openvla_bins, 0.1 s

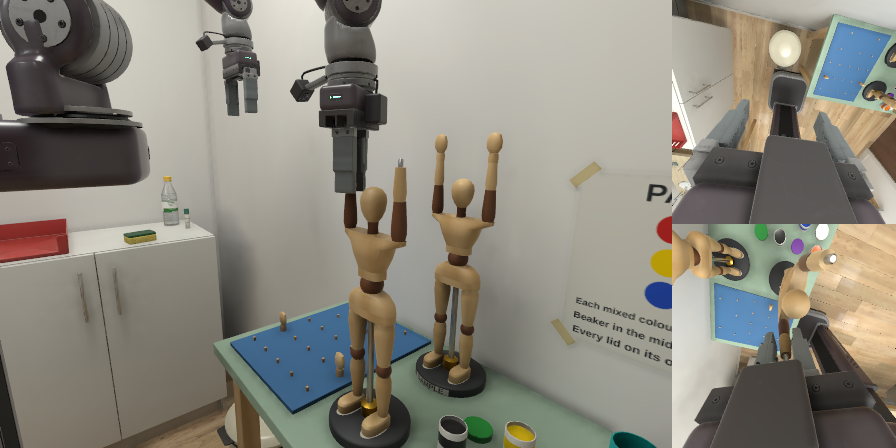R 20 -56 499, 0 98 18, -43 16 -89, 25. L -228 -278 872, 0 98 21, 61 16 -77, 94. Base. Camera 400, 0 -98 -21

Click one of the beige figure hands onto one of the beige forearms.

128 118 126 128 128 128 67 128 128 128 128 128 128 255 128 128 128
